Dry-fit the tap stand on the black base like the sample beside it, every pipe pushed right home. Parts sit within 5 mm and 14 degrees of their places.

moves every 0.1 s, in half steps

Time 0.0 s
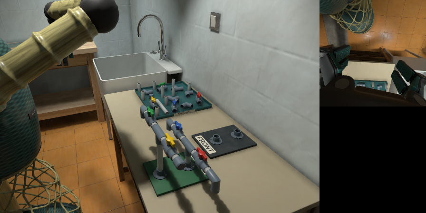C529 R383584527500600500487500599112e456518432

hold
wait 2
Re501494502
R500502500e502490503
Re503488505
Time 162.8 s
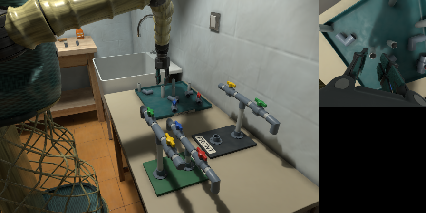C529 R503634575500600500593500463035e496506479

R500550500
R497542499
R497534499
R500518500
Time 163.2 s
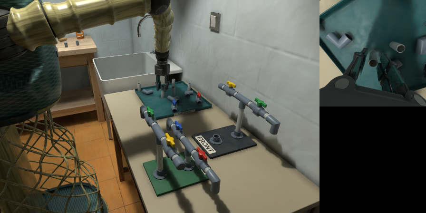C529 R503644575500600500593500463035e496513481

R501506502
hold
hold
R500498500500500500465
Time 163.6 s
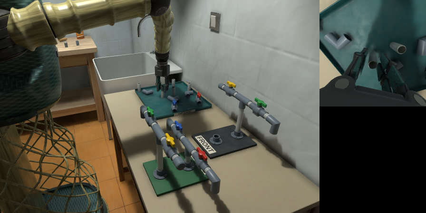C529 R504644575500600500593500463035e496513481

R500500500
hold
hold
hold
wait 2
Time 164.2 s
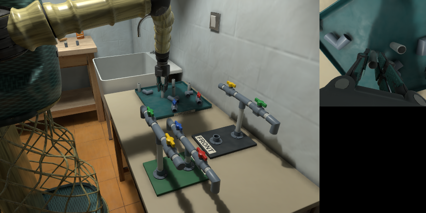C529 R504644575500600500593500463019e496513481

hold
hold
hold
R500476500
R501452497
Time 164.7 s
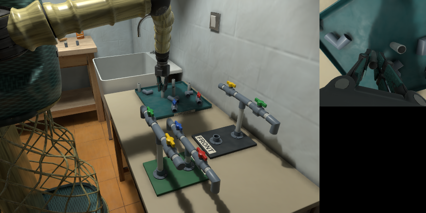C529 R503644575500600500593500463018e496512481

R511434479
R519434458e509442453
R535444433
R540458415
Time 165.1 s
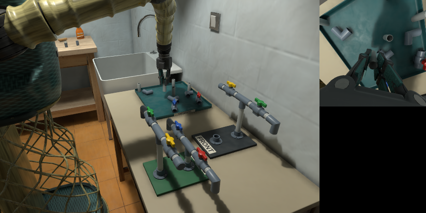C529 R508630567501600500593500463018e498501471

R544470406
R548476404500502500500
R548482404
R548486404498502501500
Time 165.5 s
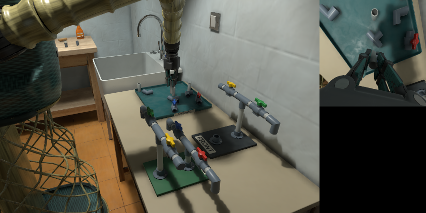C529 R518624547500600501593500462018e503494452

R548490404e509482422
R548492404
R549494403500502500500
R547496402
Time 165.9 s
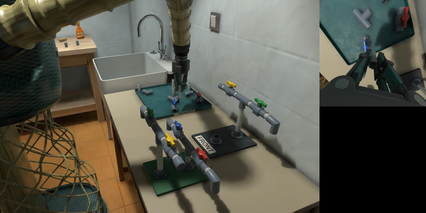C529 R528622526500600501592500461018e505491434

R547498402497502499500
R548498404
R547500407
R548502404500502500500
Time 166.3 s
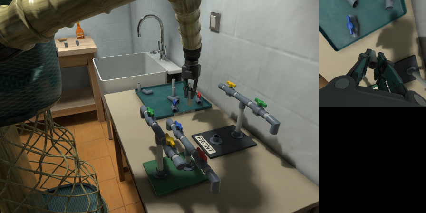C529 R538622505500600500592500461018e505492416

R548504404
R548504404
R548506404498502501500e492508432
R548508404e490508436
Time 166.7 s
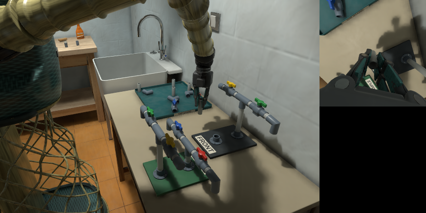C529 R548623484500600500591500459018e504494400

R548512404
R544516406
R541518417499502498500
R533520431
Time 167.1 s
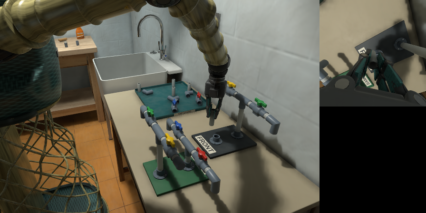C529 R558627464499600500591500459018e502498387

R523520453
R514518473
R504510488
R501502497500500500500
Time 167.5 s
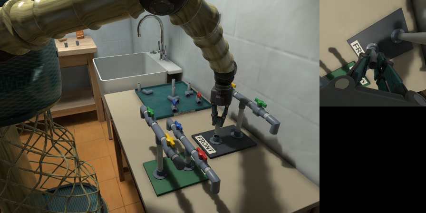C529 R562631457500600500591500458018e502501383

hold
hold
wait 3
R499510503
R498518504499500498500
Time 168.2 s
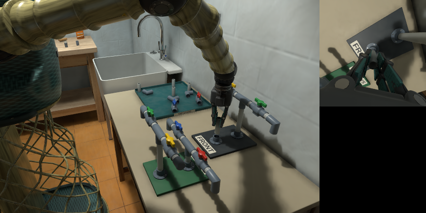C529 R562632457500600500591500458018e502501383

R498522504
R499518503
R501514502
R501512502
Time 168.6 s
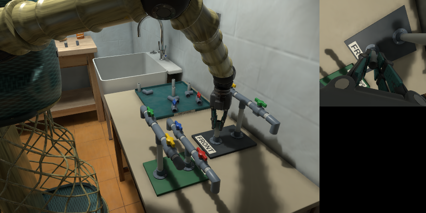C529 R562636457501600499591499458018e503503385

R498508501
hold
hold
hold
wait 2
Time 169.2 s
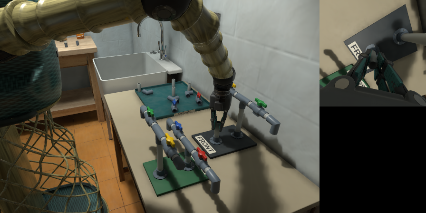C529 R562637457501600499591499458018e503504385

R498504501
R498512501
R500518500
R500518500
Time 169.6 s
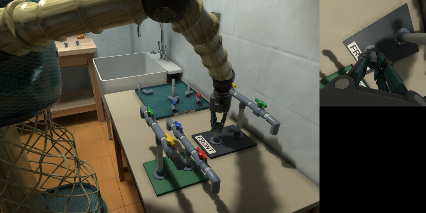C529 R562639457501600499591499458018e504505386

R498514501
R498512501499500498500
R498510501
R501508502
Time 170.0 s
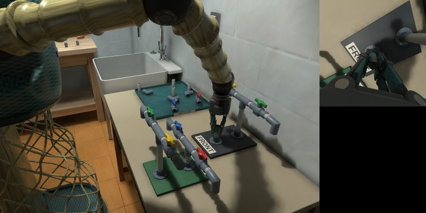C529 R562642457501600499591499458018e504506387

hold
hold
hold
R500504500500500500518
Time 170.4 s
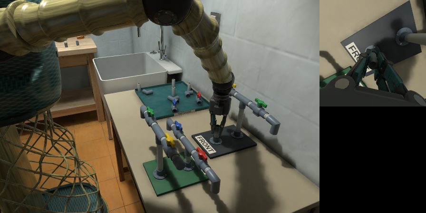C529 R562642457501600499591499458018e504507387

R500502500
hold
R498496501
hold
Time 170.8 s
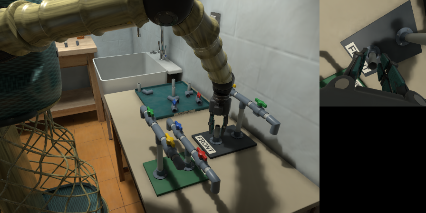C529 R562642457501600499591499458036e504507387

hold
hold
R500478500
R499454505
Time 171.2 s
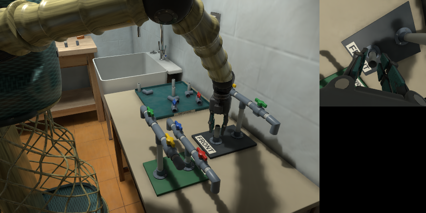C529 R562639457501600499591499458036e504506386

R491440524503502498500
R479446547506504494540
R471462573513508490540
R465478593518512487540e500466531
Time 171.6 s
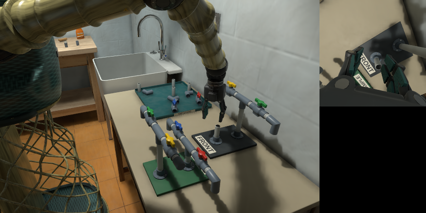C529 R558630467505600504589497455060e502498386

R461488602519514484534e503468545
R457492604520512483500e504470554
R458498602521512485500
R460500601521512485500
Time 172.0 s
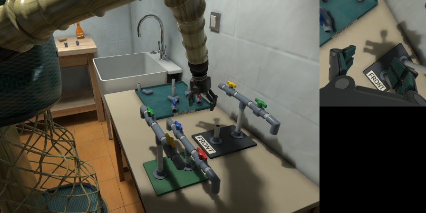C529 R550628489518597517584494446093e503492398

R459502603521512485500
R459504606521512485500e509500567
R459504603520514483500e516532542
R458508602522514482500e522564522
